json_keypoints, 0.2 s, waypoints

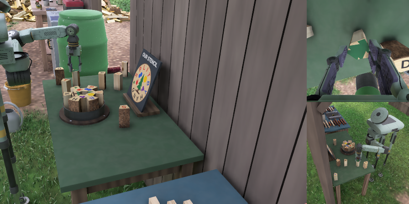R 563 215 126, 0 0 -100, -92 40 0, 44. Base. Camera 232 -1570 775, 40 80 -44, 90 -43 4
{"arm": {"points": [563.0, 214.9, 246.1, 592.2, 201.9, 126.1, 533.4, 227.7, 126.1]}, "base": [0.0, 0.0, 0.000]}

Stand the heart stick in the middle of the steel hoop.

{"arm": {"points": [561.6, 205.0, 269.1, 589.0, 195.8, 149.1, 533.7, 214.0, 149.1]}, "base": [-0.1, 0.0, 0.000]}
